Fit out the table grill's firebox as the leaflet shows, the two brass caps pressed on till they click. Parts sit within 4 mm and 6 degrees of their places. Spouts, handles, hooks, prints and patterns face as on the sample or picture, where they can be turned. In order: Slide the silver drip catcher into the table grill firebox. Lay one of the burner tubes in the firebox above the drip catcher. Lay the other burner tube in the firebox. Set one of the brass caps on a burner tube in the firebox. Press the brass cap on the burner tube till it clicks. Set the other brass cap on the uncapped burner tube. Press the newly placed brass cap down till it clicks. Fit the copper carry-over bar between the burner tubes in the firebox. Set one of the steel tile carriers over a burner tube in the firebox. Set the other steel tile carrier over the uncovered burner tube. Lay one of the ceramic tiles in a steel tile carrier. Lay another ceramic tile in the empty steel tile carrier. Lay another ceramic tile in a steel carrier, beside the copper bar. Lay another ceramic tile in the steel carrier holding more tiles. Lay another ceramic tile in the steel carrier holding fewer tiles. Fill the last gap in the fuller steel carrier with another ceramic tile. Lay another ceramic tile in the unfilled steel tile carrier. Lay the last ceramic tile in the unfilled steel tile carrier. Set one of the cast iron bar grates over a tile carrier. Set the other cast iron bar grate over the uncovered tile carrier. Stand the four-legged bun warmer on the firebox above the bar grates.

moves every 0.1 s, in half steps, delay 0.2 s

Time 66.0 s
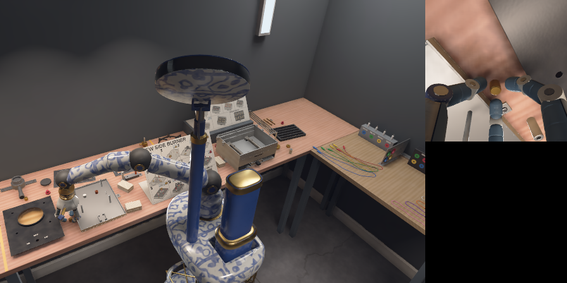C534 R360793509489599506412488546028t500478647i519511646m481511646e444704510

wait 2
Rt500503500i498499500m502499500
Rt500505500i496498500m504498500
Rt500505500
Rt500505500i496498500m504498500
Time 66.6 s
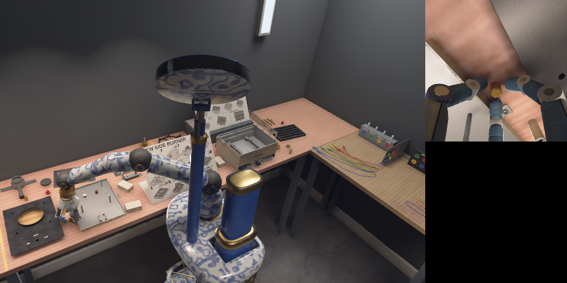C534 R360793509489599505412488546026t500479647i518511646m482510646e444704510

Rt500505500i496498500m504498500
Rt500505500i496497500m504498500
Rt500505500i496497500m504498500
Rt500502499i498498499m502498499
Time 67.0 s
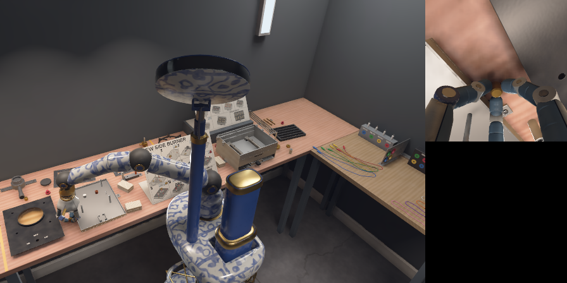C534 R360793509489599505412488546015t500486647i513508647m486508646e444704510

Rt500507496i491495495m508495495
Rt500511493i486492491m514491491
Rt500513493i484491490m516491490
hold
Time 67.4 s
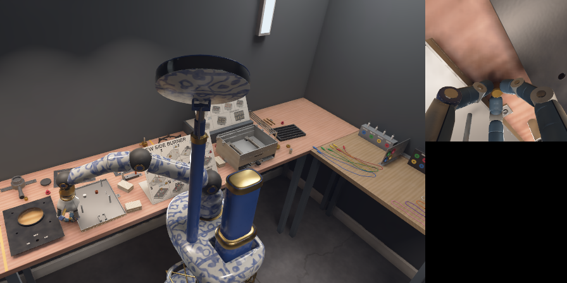C534 R360793509489599505412488546011t500488647i512507646m488507646e444704510

R500496500
R500478500
R500454500
R502426501
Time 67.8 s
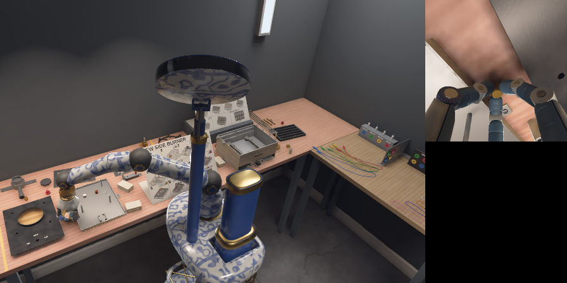C534 R360793509489599505412488546010t500488646i512507646m488507646e444704510

R503406503
R509398516
R521402532501504498500
R536420556501506498500
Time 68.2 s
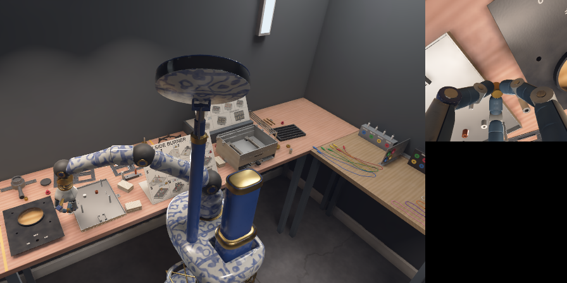C534 R361776510489599505412487546010t500488646i512507646m488507646e447698511

R548442575500508500500e545440524
R555464586498510499500e549442525
R559480588499510497500e545450530
R560486592501510498500
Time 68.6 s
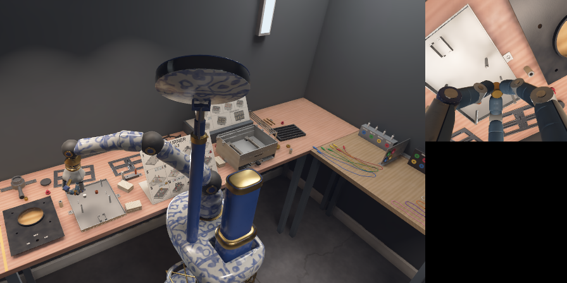C534 R369760523489599506415487550010t500488646i512507646m488507646e456686516

R562486593501510498500
R560484592500510500500
R558484591500510500500
R560486592501510498500t500511494m516493491
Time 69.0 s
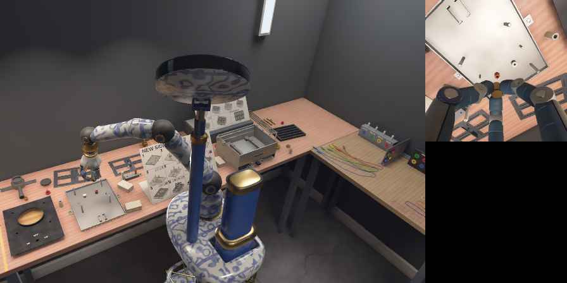C534 R382757543489599506419488557010t500488646i512507646m488507646e466676523

R560486592501510498500
R560484592501510498500
R560484592500510500500
R560486592500510500500
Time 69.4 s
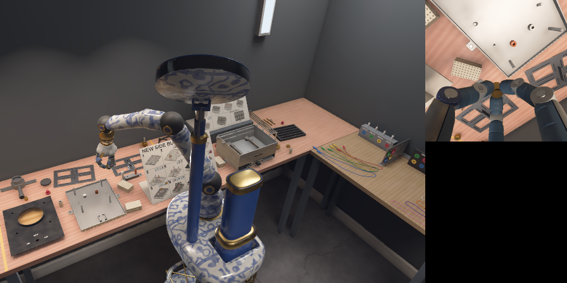C534 R395754563490599506423488563010t500488646i512507646m488507646e474670529

R560486592501510498500
R560486592501510498500
R560486592500512500500
R560486590500512500500
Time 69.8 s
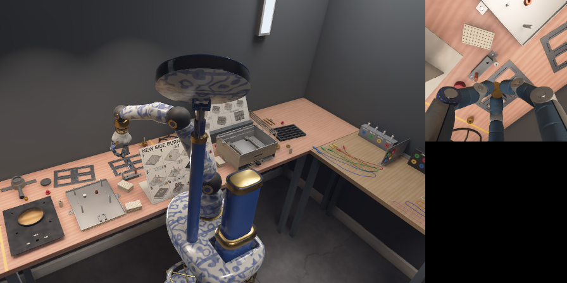C534 R409751583490599507428488568010t500488646i512507646m488507646e480667535

R560486590500510500500
R563486589501508498500e504504525
R565488588501508498500e502506524
R569490583500510500500
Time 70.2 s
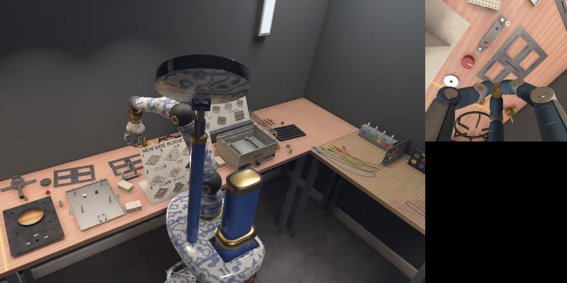C534 R422748603490599507434488574010t500488646i512507646m488507646e484666541

R576494581500510500500i484493491
R580494576500508500500
R584496571501506498500
R588500564501506498500
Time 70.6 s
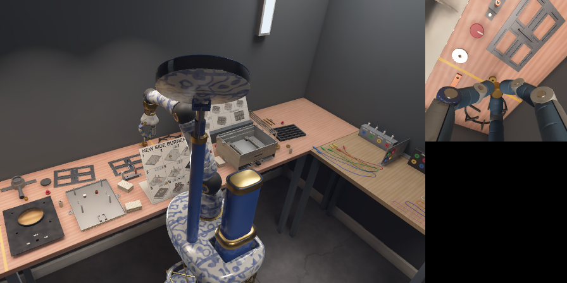C534 R436746619491599507438489578010t500489646i512507646m488507646e486667547

R591502561500506500500
R595504555502504501500
R599506550503504499500
R600508542
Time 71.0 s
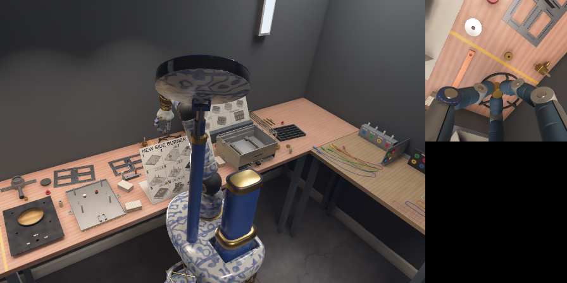C534 R455746633491599507442489580010t500489646i511507646m488507646e489668554

R601512538501502498500
R602512535
R603512533500502500500e517506525
R603512533
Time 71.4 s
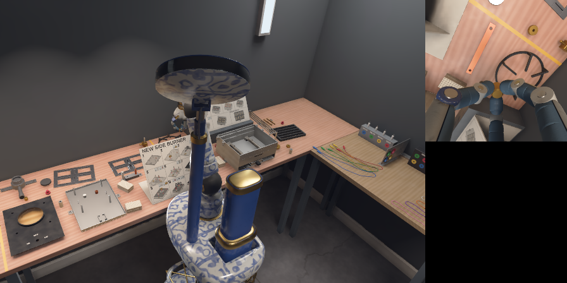C534 R480748644492599509443488582010t500489646i511507646m488507646e495668559

R603512533501502498500
R605512533
R605512533
R605514533503502499500
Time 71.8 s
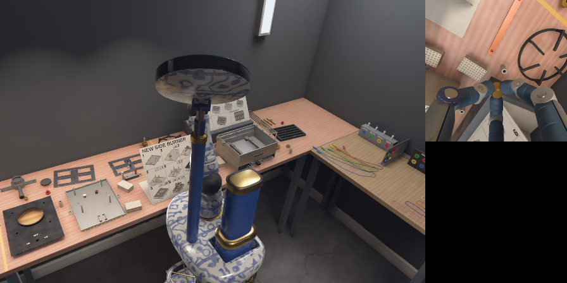C534 R503751651492599509444489582010t500489646i511507646m488507646e499670565

R605514531
R604512531
R603512533500502500500
R599512531t500510495i484492490m516492490
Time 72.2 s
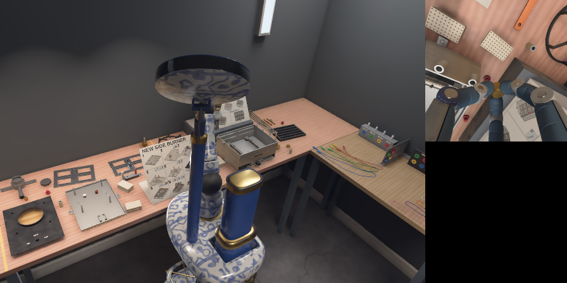C534 R526754658493599509445488583010t500489646i511507646m488507646e506674574

R592510529501502498500
R569508521503502499500
R545506515
R523502506
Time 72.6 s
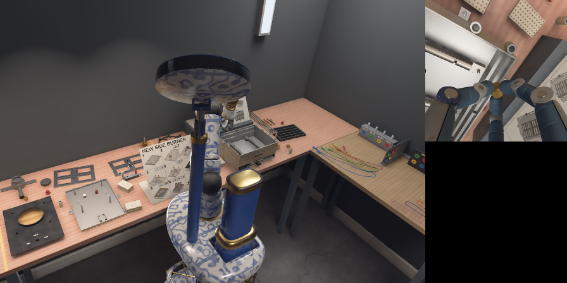C534 R544756664493599509446489583010t500488646i511507646m488507646e516681584

hold
R500500500
hold
R501502498
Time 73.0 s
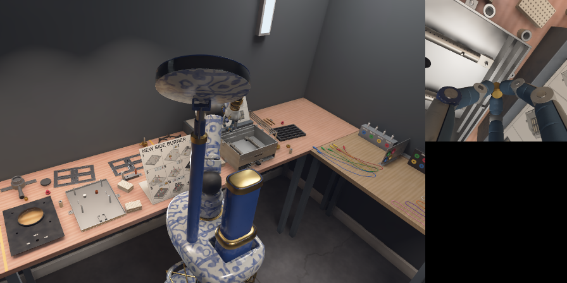C534 R551757666493599510446488583010t500488646i511507646m488507646e520684587

R508510494
R514524490
R513542494e496506507
R505552497e492512510
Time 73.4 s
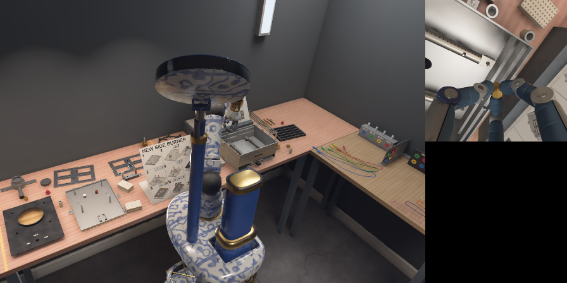C534 R551758665493599510446488583010t500488646i511507646m488507646e520684587

R500546500501500498500
R500532500
R498516499
R498506499
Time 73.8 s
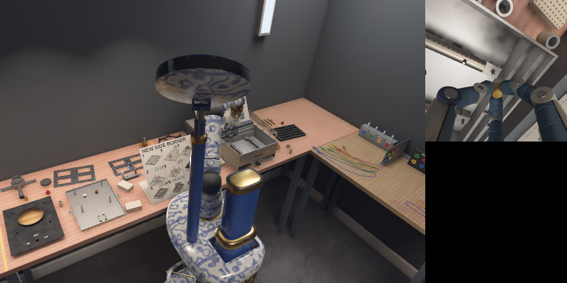C534 R553768665494599510446488583010t500488646i511507646m488507646e519685589

hold
hold
R500512500
R501524498
R503526499501500503500
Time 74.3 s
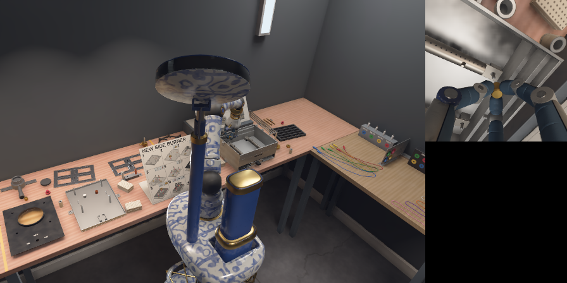C534 R553770664494599510446488583010t500488646i511507646m488507646e519686589

R501522498
R501518498
R500514500i484491490m517493490
hold
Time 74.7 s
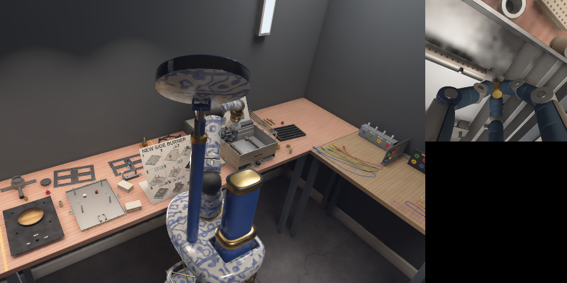C534 R553775664493599511446487583010t500488646i511507646m488507646e519687590

hold
hold
Rt500505498i492496496m509496496
Rt500501500i499500500m501500500
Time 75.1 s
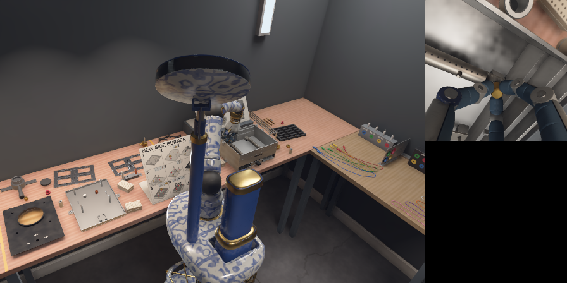C534 R553777664493599511446487583010t500488646i511507646m488507646e520688590

Rt500499500i501501500m499500500
Rt500499500m499501500
Rt500498499i501501499m499501499
Rt500498499i502501499m498501499
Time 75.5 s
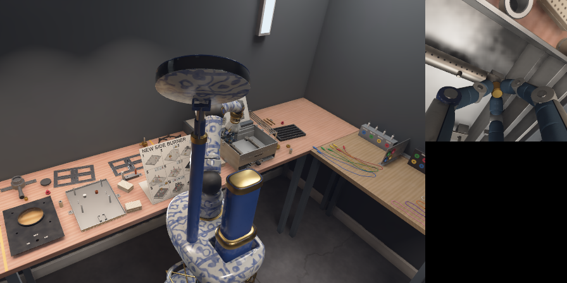C534 R553777664493599511446487583013t500487647i513508647m487508646e520688590

hold
hold
R500494500497500497500
R499484504491500495500
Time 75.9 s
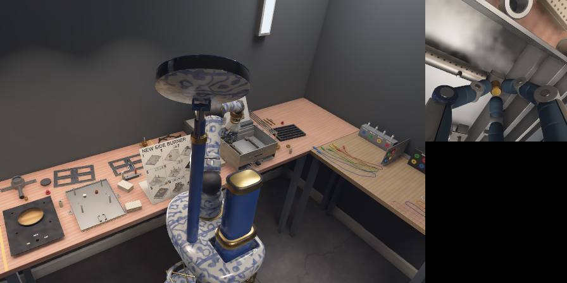C534 R553777664493599511446487583017t500485646i514508645m485508645e520688590

R499482504491500495500m501500500
Ri500501501
hold
Rm501501501
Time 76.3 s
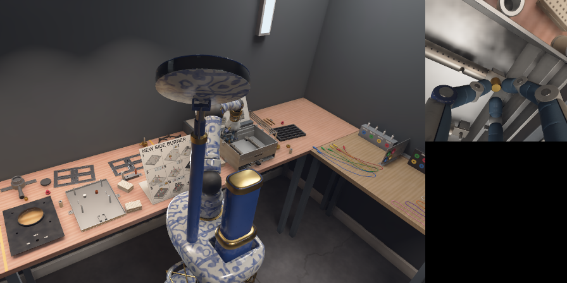C534 R553775665496600507446492584018t500485646i515508645m485508645e519689591

hold
Rt500503501i496499501m502499501
Rm503498501
Rt500504500i496498500m504498500
Rt500505500i495497499m504498500
Rt500505500i495497500m505497500
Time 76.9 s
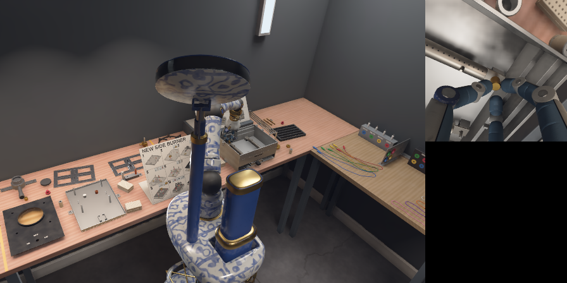C534 R553774665496600506446492584013t500487646i513508647m487508647e519689591

Rt500504500i496497500
Rt500505500i496497500m505497500
Ri495497500m505497500
Rt500504498i494497497m505497497
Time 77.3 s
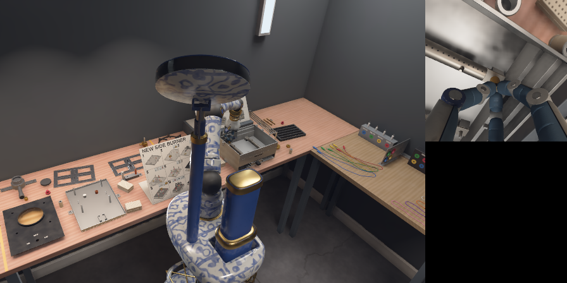C534 R553774665496600506446493584002t500492647i508505647m492505647e518689591

Rt500505497i493496496m507496496
Rt500506497i493496496
hold
R500502500
R500508500t500505498
R500512500
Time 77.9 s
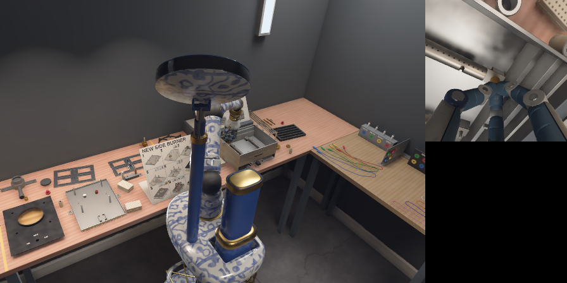C534 R553774665496600506446493584000t500493647i506504647m493504647e518689591

R500518500t500515492i481488487m519489487
R500522500t500525483i469482473m531482473
R499528502t500530478i464478464m536479465
R501530503m535479465
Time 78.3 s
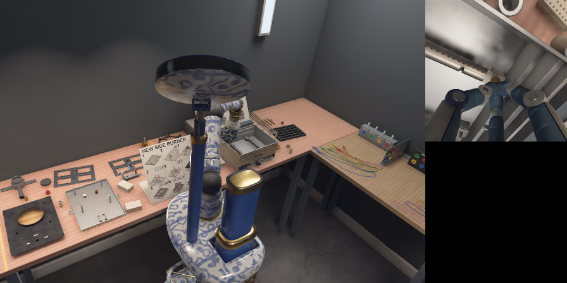C534 R553775664496600507446492584000t500494647i506504647m494504647e519689592

Ri465479465
hold
hold
R501508503t500525481i468481470m531481470
R501482503t500509492i484490486m515490486
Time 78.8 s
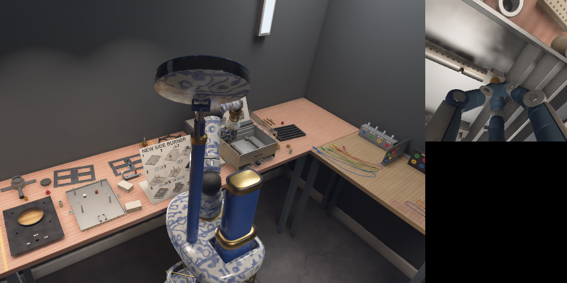C534 R553775664496600507446492584000t500496646i505504646m495504646e519689592

R502442501t500490499i506502498m494502498
R497408497t500483501i514507500m486507500
R475406492498498499500
R451420488498496499500
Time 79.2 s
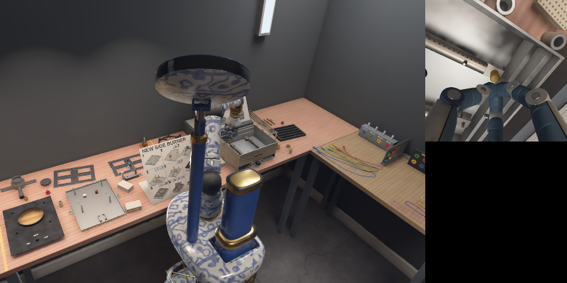C534 R553770665496600506446493584000t500493645i506503645m494503645e519688590

R423450478500494500500
R404480472500492500500m499501501e448466459
R396494471498490499500
R394496470498490499500
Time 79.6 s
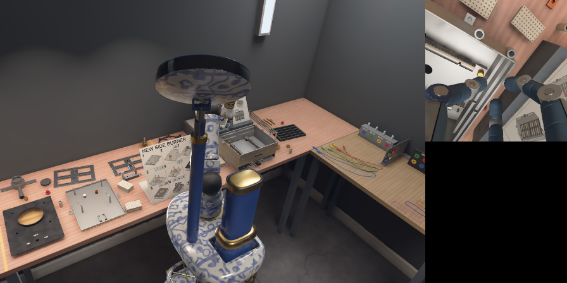C534 R540753661496600506443493582028t500478647i519511646m481511646e514680583

R394494470498492499500
R395494469498492499500
R394496470500492500500
R394496470499490502500
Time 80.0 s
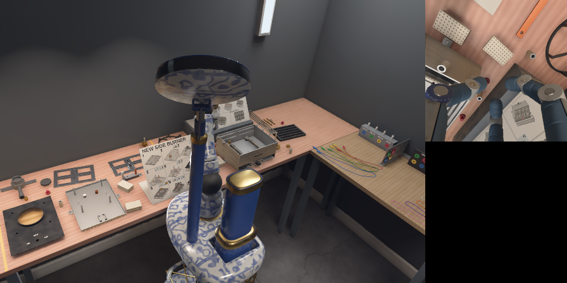C534 R520752655497600505438494578028t500478647i519511646m481511647e504674574

R396496471497490501500
R396496471498492499500
R400496472500492500500
R410496474500492500500e470498482
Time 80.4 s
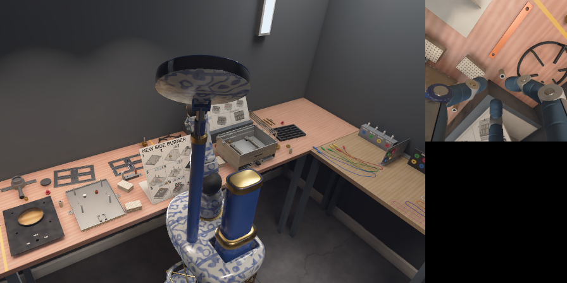C534 R494751648496600504432494574028t500478647i519511646m481511647e498671566

R431498481e475500487
R452498486500496500500e484502492
R477498492
hold
